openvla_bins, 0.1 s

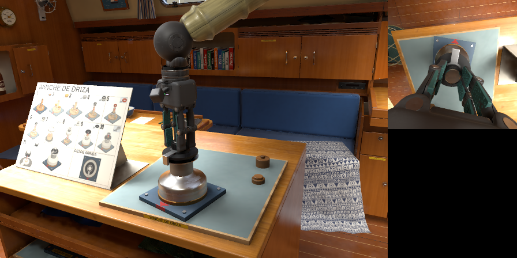R -35 26 765, 4 95 31, -65 -21 73, 36. Base. Camera 435, -5 -95 -32

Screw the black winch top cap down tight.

128 128 128 130 167 141 61 128 128 128
